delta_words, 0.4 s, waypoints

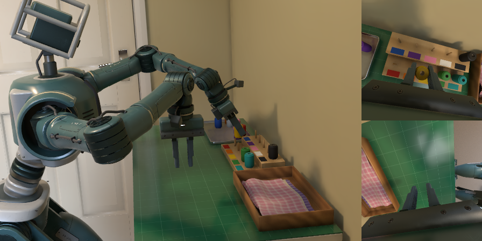R -19 449 1288, 0 100 0, -100 0 -9, 24. L 171 484 1674, 49 87 6, 13 0 -99, 28. Base. Camera 582, -1 25 97, 100 6 0

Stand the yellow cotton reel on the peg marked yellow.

R right 0 L right 5 down 9 near 25 cw 1 close 28
